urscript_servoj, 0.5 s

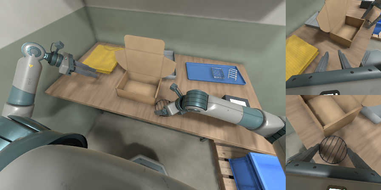R joints 60 27 -81 131 -134 84 47, 478 17 23, 30 36 -88, 77 -64 0, 119. L joints -3 52 34 116 -90 92 -32, 488 471 143, 49 -51 -71, -72 -69 0, 41. Torso joints 666. Base. Camera 124 28 583, 56 21 -80, 35 -94 0
servoj([1.0493, 0.4798, -1.4057, 2.2833, -2.3462, 1.4658, 0.8155]) # right
rq_move(18) # right
servoj([-0.0532, 0.9056, 0.5862, 2.0321, -1.5755, 1.6049, -0.5634]) # left
rq_move(174) # left
set_torso([0.666])
set_base([0.000, 0.000, 0.0000])

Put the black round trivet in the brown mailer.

servoj([1.2024, 0.4520, -1.2942, 2.3357, -2.1382, 1.5767, 0.8881]) # right
rq_move(38) # right
servoj([-0.0533, 0.9057, 0.5866, 2.0312, -1.5752, 1.6051, -0.5641]) # left
set_base([0.000, 0.000, 0.0002])
